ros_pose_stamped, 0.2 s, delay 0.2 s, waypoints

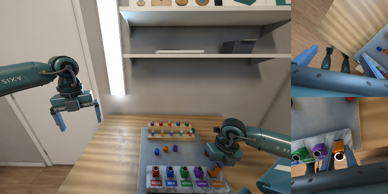R 231 -421 101, 0 0 -100, -42 -91 0, 27. L 492 62 305, 0 0 -100, 0 -100 0, 110. Base. Camera 114 -38 546, 84 -37 -40, -41 -91 0
right_pose: {position: {x: 0.2308, y: -0.4210, z: 0.1013}, orientation: {x: -0.977, y: 0.215, z: -0.001, w: 0.000}}
right_gripper: {position: 0.0273}
left_pose: {position: {x: 0.4917, y: 0.0617, z: 0.3047}, orientation: {x: 1.000, y: 0.000, z: 0.000, w: 0.000}}
left_gripper: {position: 0.1100}
base: {forward: 0.0000, left: 0.0000, turn_left: 0.000}

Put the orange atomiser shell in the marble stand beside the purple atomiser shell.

right_pose: {position: {x: 0.2309, y: -0.4210, z: 0.0970}, orientation: {x: -0.976, y: 0.216, z: -0.001, w: 0.000}}
right_gripper: {position: 0.0213}
left_pose: {position: {x: 0.4917, y: 0.0619, z: 0.3046}, orientation: {x: 1.000, y: 0.000, z: 0.000, w: 0.000}}
base: {forward: -0.0005, left: 0.0001, turn_left: 0.000}
